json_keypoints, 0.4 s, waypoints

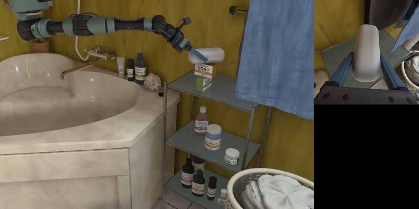R 613 517 472, 31 73 -61, 92 -40 -1, 63. Camera 1425 -414 884, -67 57 -47, 64 77 1
{"arm": {"points": [575.5, 429.3, 545.3, 574.7, 533.5, 472.6, 651.1, 500.3, 472.0]}}

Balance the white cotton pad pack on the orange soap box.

{"arm": {"points": [574.8, 429.1, 539.8, 574.9, 533.0, 467.2, 649.7, 500.5, 466.6]}}
